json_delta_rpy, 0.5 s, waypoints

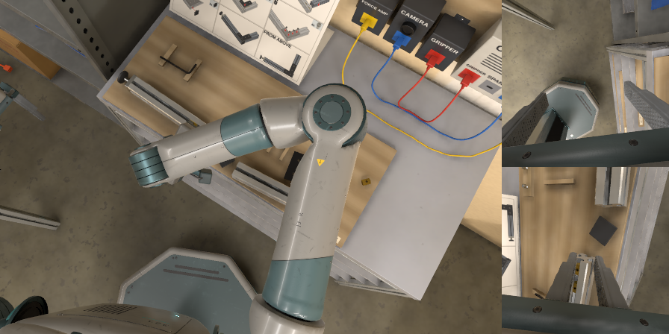R 520 -44 907, 48 -24 -85, -76 37 -53, 30. L 422 332 1040, 0 0 -100, 91 -42 0, 128. Base. Camera 240 -182 1867, 24 2 -97, 15 -99 1

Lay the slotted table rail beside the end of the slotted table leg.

{"right": {"position": {"x": -25.4, "y": -49.9, "z": 23.4}, "rotation": {"roll": 5.2, "pitch": 9.9, "yaw": 3.1}, "grip": 0.42}, "left": {"position": {"x": 0.0, "y": -0.1, "z": 0.0}}, "base": {"forward": -0.2, "left": 0.2, "turn_left": 0.0}}
